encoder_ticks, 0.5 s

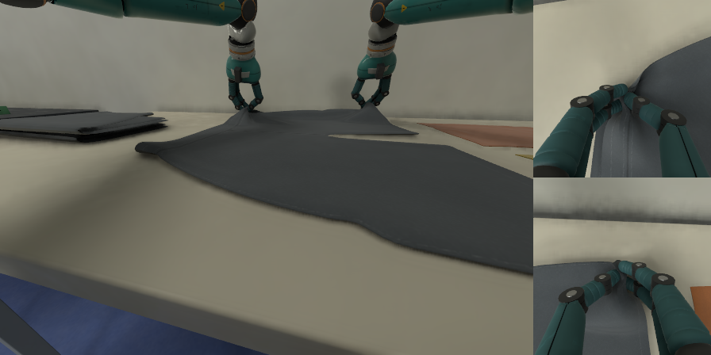R joints 106 50 -55 53 -128 78 -55, 790 -320 854, 48 -26 -84, -22 -96 17, 0, tips 0 -11 145, 12 4 148, -12 4 147. L joints 113 34 -64 58 -125 75 -55, 767 64 843, 55 4 -83, -22 -96 -19, 0, tips 0 10 144, 12 -1 147, -12 -3 146. Torso joints 335. Base. Head 0 26. Camera 181 0 887, 90 0 -44, 0 -100 0
3255,2621,1422,2651,586,2937,1428,0,0,-11,145,12,4,148,-12,4,147,3332,2430,1316,2713,624,2905,1419,0,0,10,144,12,-1,147,-12,-3,146,335,0,0,2048,2048,2342

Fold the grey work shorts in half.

3242,2717,1449,2862,611,3027,1515,0,0,7,137,12,-14,139,-12,-8,140,3327,2497,1337,2845,638,2949,1472,0,0,-1,140,12,10,142,-12,5,142,335,0,0,2048,2048,2342
